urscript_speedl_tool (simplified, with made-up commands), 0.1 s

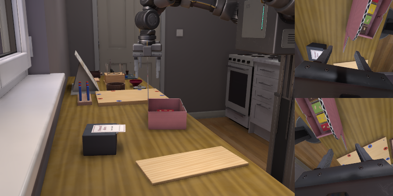R 6 164 1378, 1 100 0, -100 1 5, 70. L 0 165 1071, 0 100 0, 100 0 1, 70. Camera 1206, 0 23 97, 100 0 0

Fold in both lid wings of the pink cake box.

right: speedl(in_tool([0.008, 0.013, 0.004, 0.03, 0.01, -0.01]), a=5)
right: rq_move(93)
left: speedl(in_tool([0.000, 0.000, 0.000, 0.00, 0.00, 0.00]), a=5)
left: rq_move(93)
